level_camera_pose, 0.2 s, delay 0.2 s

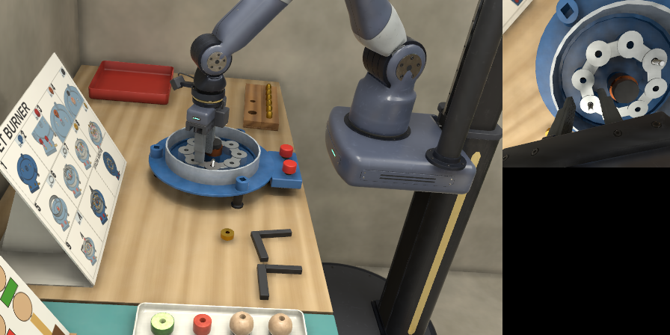R -37 600 1057, 0 100 1, 32 -1 95, 38. Base. Camera 701, 6 51 86, 99 -11 0
R491650514500600501532499595038 B500500500

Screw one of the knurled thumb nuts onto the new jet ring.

R492644509501600500499500600046
